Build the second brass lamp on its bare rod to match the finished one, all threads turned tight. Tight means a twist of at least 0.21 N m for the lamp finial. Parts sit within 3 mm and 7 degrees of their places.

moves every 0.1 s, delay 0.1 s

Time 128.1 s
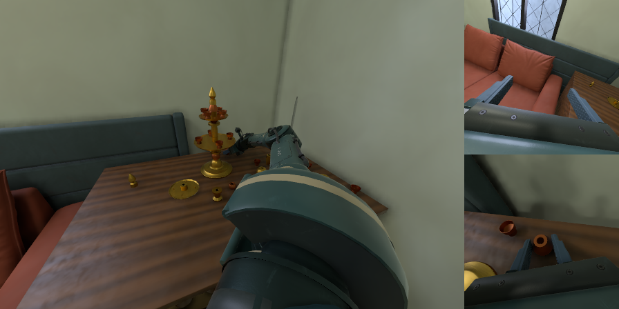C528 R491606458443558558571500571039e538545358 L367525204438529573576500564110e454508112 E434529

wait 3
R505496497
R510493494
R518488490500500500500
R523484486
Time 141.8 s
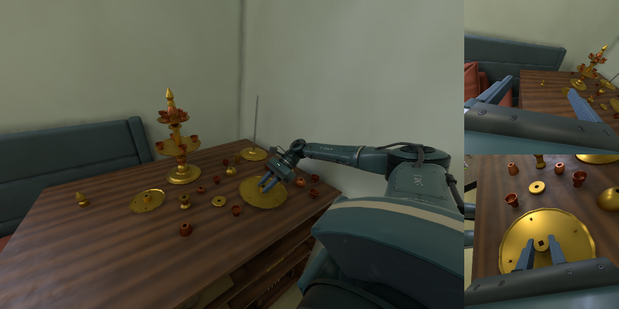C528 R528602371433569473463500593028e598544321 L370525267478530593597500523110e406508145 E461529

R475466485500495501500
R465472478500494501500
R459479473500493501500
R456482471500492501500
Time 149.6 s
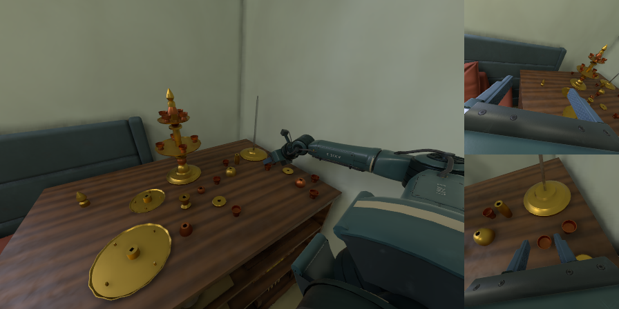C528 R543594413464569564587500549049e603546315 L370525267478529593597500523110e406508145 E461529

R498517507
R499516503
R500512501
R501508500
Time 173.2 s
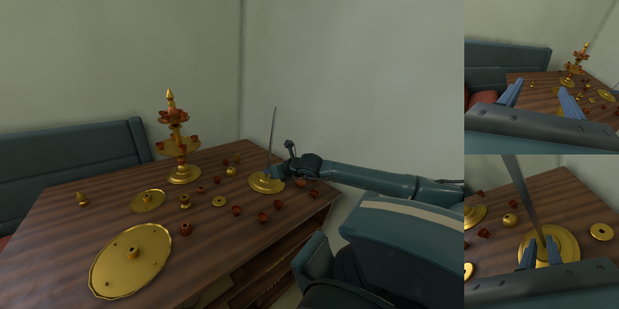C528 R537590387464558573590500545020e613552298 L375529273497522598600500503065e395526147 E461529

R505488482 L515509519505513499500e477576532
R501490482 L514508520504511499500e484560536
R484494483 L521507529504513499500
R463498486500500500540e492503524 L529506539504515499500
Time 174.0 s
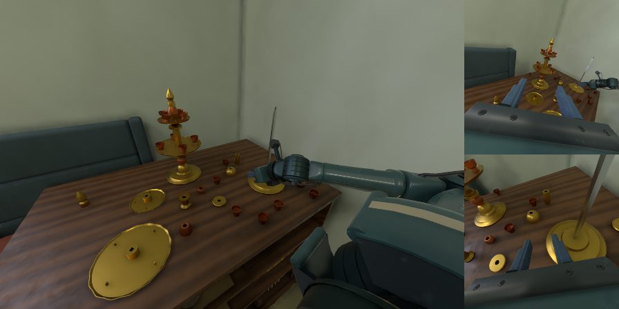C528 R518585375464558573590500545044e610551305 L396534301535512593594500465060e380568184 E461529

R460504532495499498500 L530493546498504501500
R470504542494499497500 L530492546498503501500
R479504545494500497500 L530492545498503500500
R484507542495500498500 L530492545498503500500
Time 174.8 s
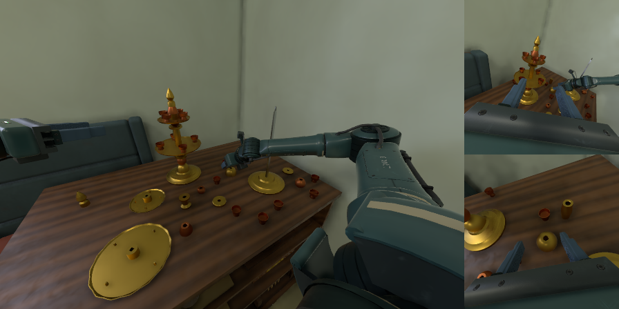C528 R497593401467568565589500545072e583537334 L422527340545518587589501454060e384561229 E461529

L529492545498503501500
L528492545498503501500
R501500500 L526493542498502500500
L523494538498501500500
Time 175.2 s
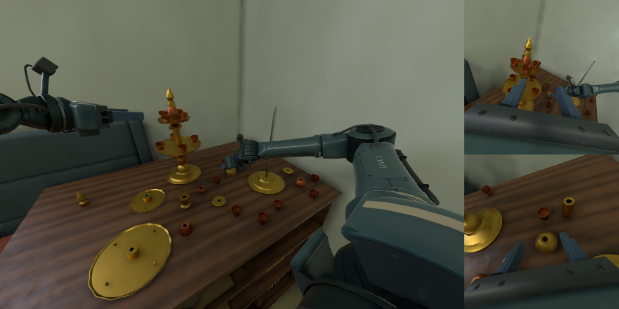C528 R497595402467568565589500546072e581538335 L435523359549523584586501449060e395552248 E461529

L518496531499501500500
L513496524499501500500
L508497516
L505498510
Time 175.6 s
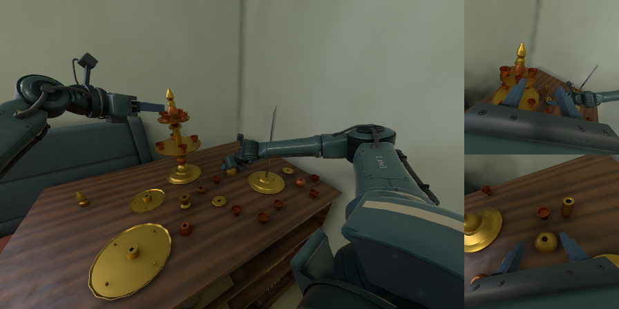C528 R497595402467568565589500545072e581538335 L443521371551525582585501447060e407545260 E461529

L501500505500500499500
hold
hold
hold
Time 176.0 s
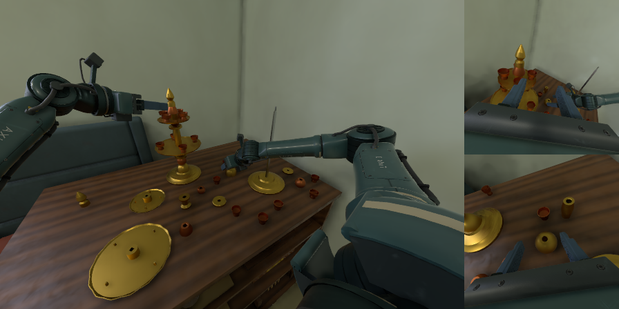C528 R497595402467568565589500546072e581538335 L444521373551525582585500447060e410543262 E461529

R500502504
R499504509
R498511510
R498517509
R499519505
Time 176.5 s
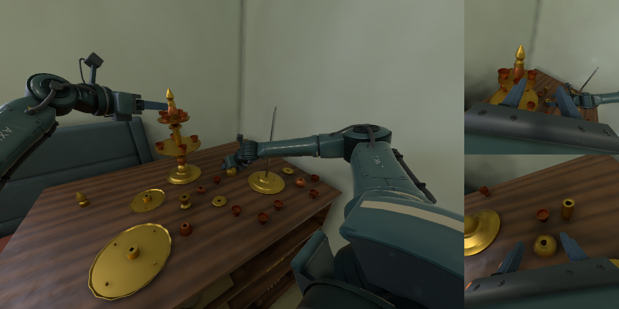C528 R497596405467568565589500545072e579538336 L443521373551525582585500447060e410543262 E461529

R500518502
R500514500
R500509500
hold
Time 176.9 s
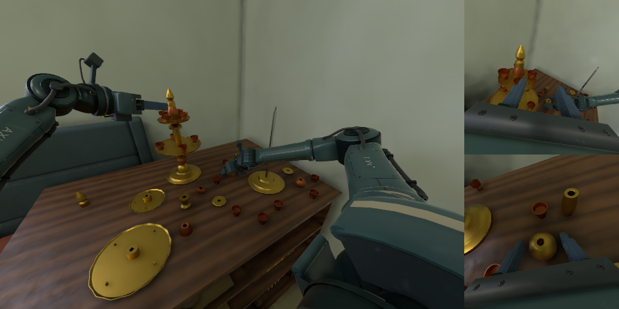C528 R497605407467568565589500545072e577540338 L443521373551525582585500447060e410543262 E461529

hold
hold
R500500500500500500460
R500500500500500500460
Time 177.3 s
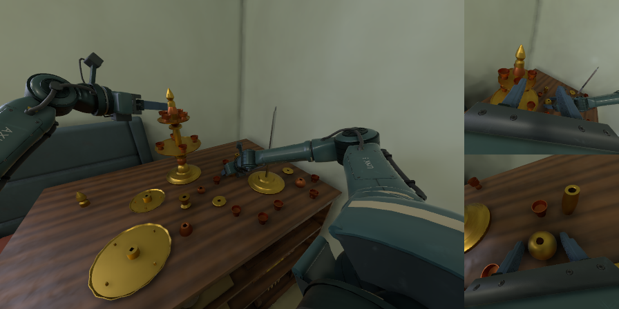C528 R497606407467568565589500546072e577540338 L443521373551525582585500447060e410543262 E461529

R500500500500500500460
R500500500500500500460
R501500500500500500490
R501500500500500500490
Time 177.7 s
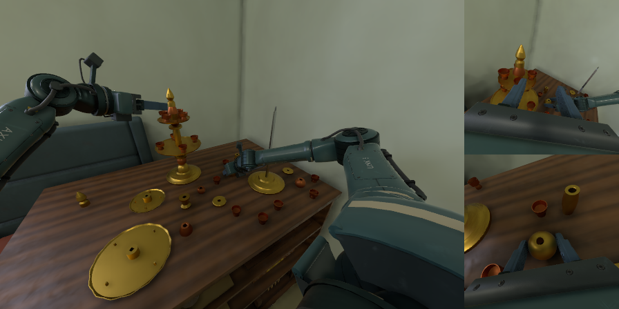C528 R497606407467568565589500546056e577540338 L443521373551525582585500447060e410543262 E461529

R500500500500500500490
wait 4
R500494500
R500487500
R498472500
R497461498500499500500e506489496
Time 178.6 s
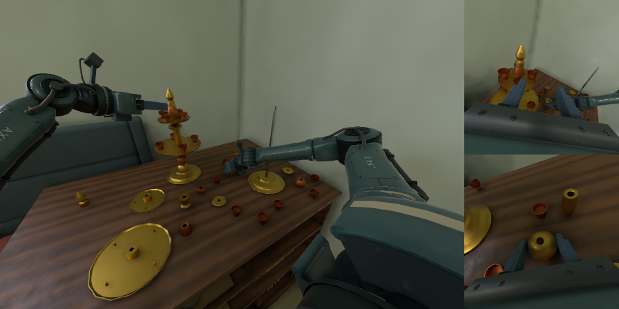C528 R497602406467569565589500545056e577540337 L443521373551525582585500447060e410543262 E461529

R494450497500498500500e505486496
R491446496500497500500e505487496
R489445495501496501500e502487497
R489444495501496501500e500486498
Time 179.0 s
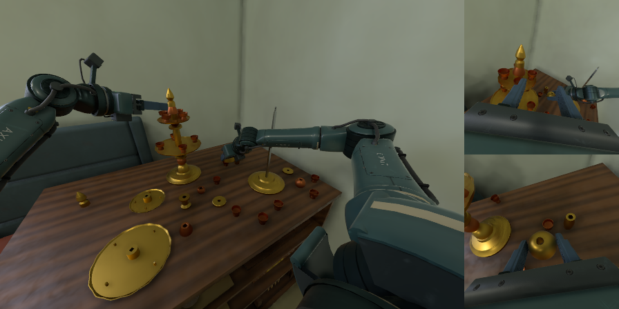C528 R494582405465569563587500549056e580535336 L443521373551525582585500447060e410543262 E461529

R489444494500496500500e497485499
R490445494500496500500e495485500
R493444494501495500500e496485499
R497445493501493500500e499486497
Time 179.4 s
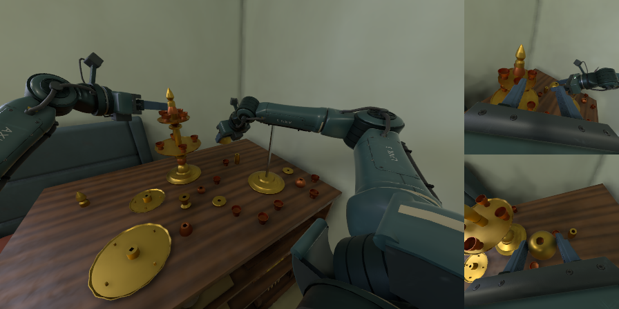C528 R490559403461569561584500554056e579529335 L443521373551525582585500447060e410543262 E461529

R506445492500491501500
R515448491500489501500
R525453491500486501500
R534458490500484500500
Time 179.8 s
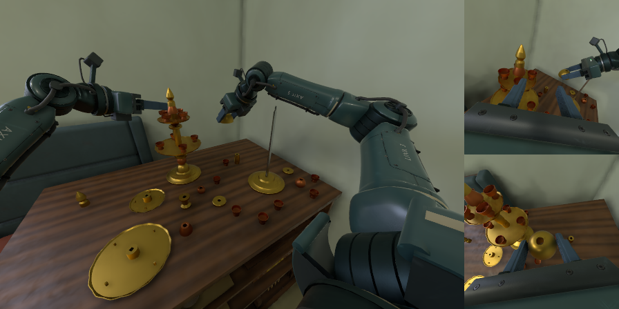C528 R494537399452569555575500566056e580524333 L443521373551525582585500447060e410543262 E461529

R541466490500483500500
R546472490501483501500
R548478490500483501500
R548480490500483500500
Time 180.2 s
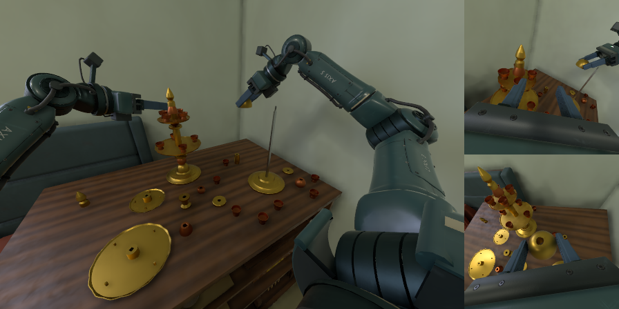C528 R512523395440568541557500582056e588527329 L443521373551525582585500447060e410543262 E461529

R544482491500484500500
R540484492500486500500
R533491493500489500500
R524497495500492500500
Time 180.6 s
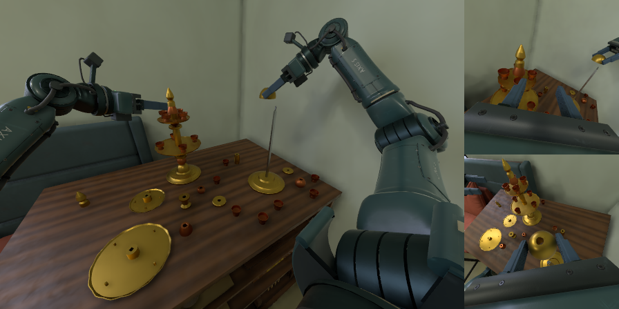C528 R530516391432568527537500593056e591529326 L443521373551525582585500447060e410543262 E461529

R514503497500495500500
R506506499
R501505500
hold
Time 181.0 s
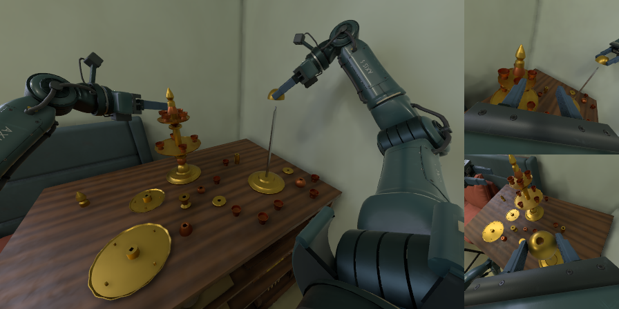C528 R535517390430568522531500595056e593531325 L443521373551525582585500447060e410543262 E461529

hold
hold
R501503497
R501508495
R501511496
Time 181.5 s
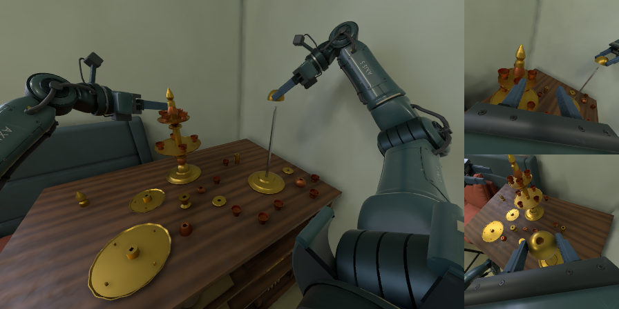C528 R535518389431568522531500595056e593531325 L443521373551525582585500447060e410543262 E461529

R501512498
R501513499
R500514499
R500513499
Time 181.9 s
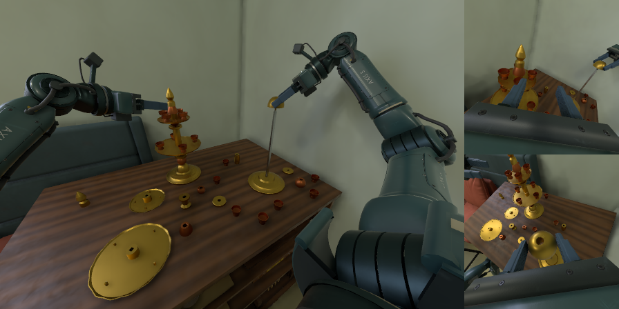C528 R535524389431568523531500595056e596535323 L443521373551525582585500447060e410543262 E461529

R500513499
R501516499
R500522499
R500532500
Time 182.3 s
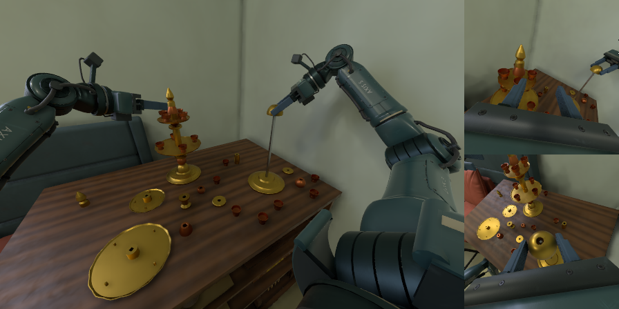C528 R535531388431568523531500595056e598539321 L443521373551525582585500447060e410543262 E461529

R500540500
R500546499
R500548499e509518486
R500549499e508518487
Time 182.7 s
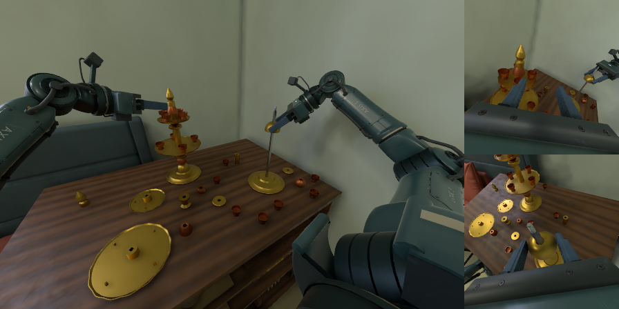C528 R535547389430568523531500595056e602545316 L443521373551525582585500447060e410543262 E461529

R500548499e507514488
R500549499e506511489
R501550499e505508491
R501547499e504507492
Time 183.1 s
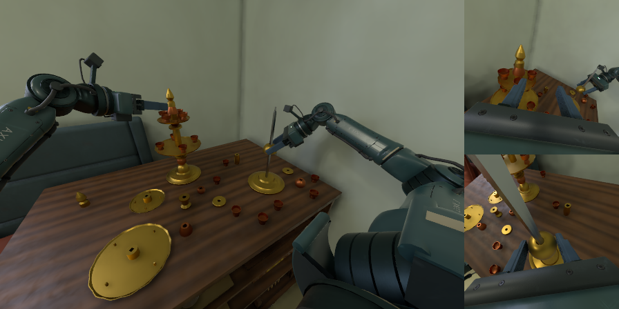C528 R535566389430568523531500595056e605552311 L443521373551525582585500447060e410543262 E461529

R500545499e502504496
R500540499e501502498
R501534499
R501525499
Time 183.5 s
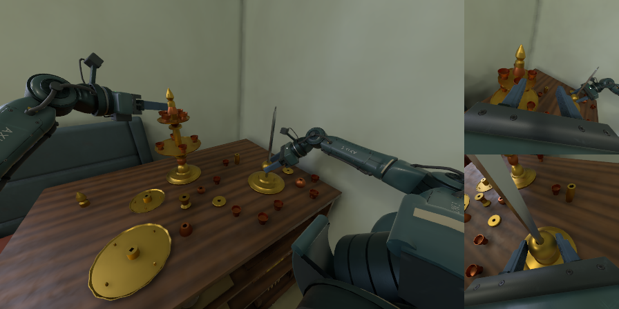C528 R535589389430568523531500595056e607554309 L443521373551525582585500447060e410543262 E461529

R500517500
R500511500e500493502
R500508499
hold
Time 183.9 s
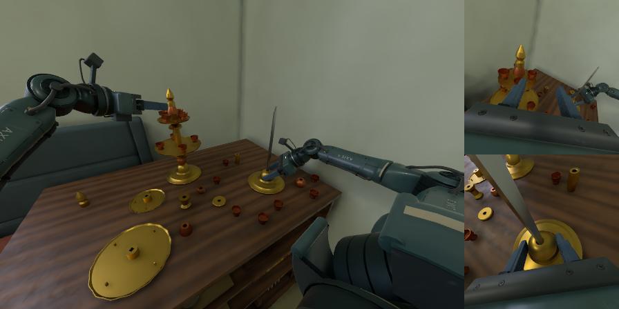C528 R535598389430568522531500595056e607552309 L443521373551525582585500447060e410543262 E461529

R501503499
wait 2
R500504500499500500512
R500503499
R502498499
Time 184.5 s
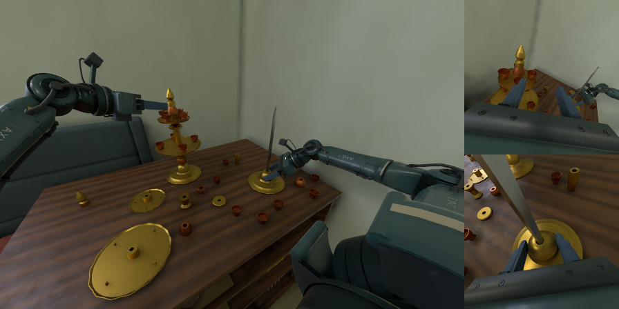C528 R535598389430568523531499595056e607552309 L443521373551524582585500447060e410543262 E461529

R506492498
R512485496
R518482494
R527482492500502500500
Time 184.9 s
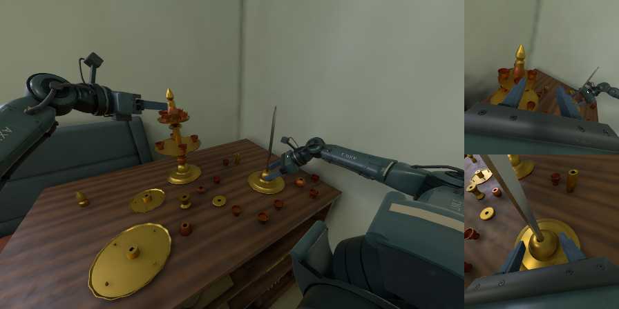C528 R538595388430568523531500595068e608552307 L443521373551525582585500447060e410543262 E461529

R534483490500504500500e509513477
R539488490500509500500
R540493491500514500492
R540498492499517499500
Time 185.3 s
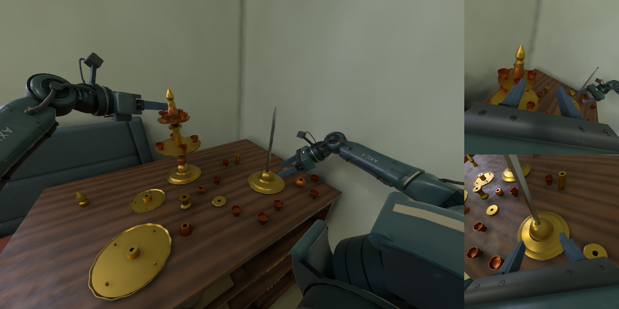C528 R551588384432568528538500593068e612557297 L443521373551524582585500447060e410543262 E461529

R539499493499518499500e507509469
R534500494500517500500
R529503494500515500500
R518512497500510500500
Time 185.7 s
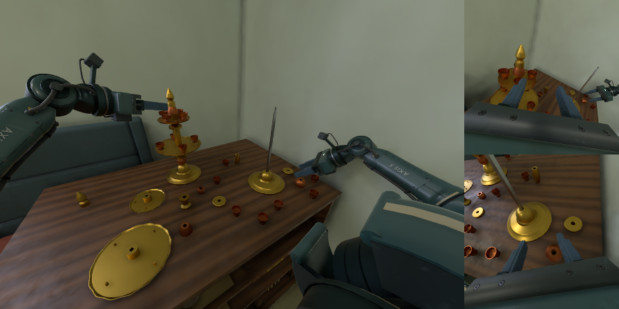C528 R568587381441568544560500580060e615561284 L443521373551525582585500447060e410543262 E461529

R508518501500506500500
R502517503
R500511502
R499505501
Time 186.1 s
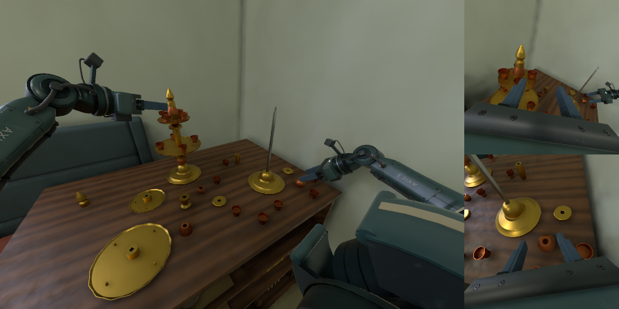C528 R573593381446568550568500573060e616562279 L443521373551525582585500447060e410543262 E461529

hold
R500500500500501500500
hold
hold
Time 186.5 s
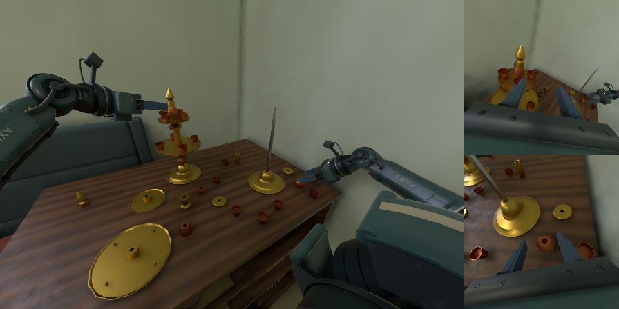C528 R572594381446568550568500573060e616562280 L443521373551525582585500447060e410543262 E461529

R498502503
R497505506
R497511507
R498517505e498505505
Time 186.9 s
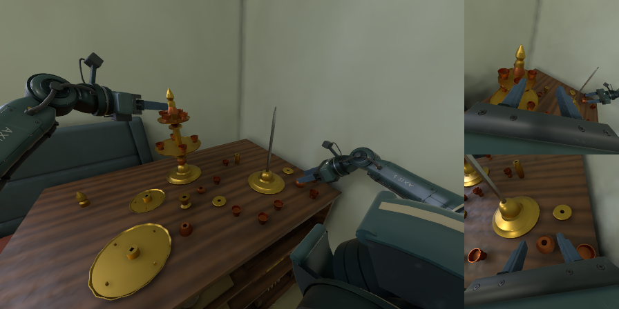C528 R572595382447568550569500573060e616561281 L443521373551525582585500447060e410543262 E461529

R498518503e498506502
R499517501e498506501
R500512500
R501508500
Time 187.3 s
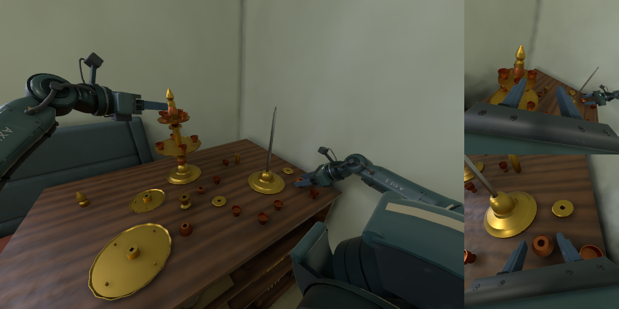C528 R571603384447568550569500573060e615564282 L443521373551525582585500447060e410543262 E461529

R500504500
hold
hold
R500500500500500500460
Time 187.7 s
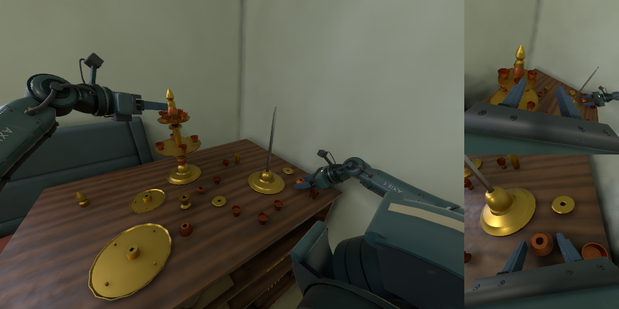C528 R571605384447568550569500573060e615564282 L443521373551525582585500447060e410543262 E461529

R500500500500500500460
R500500500500500500460
R500500500500500500460
R500500500500500500490
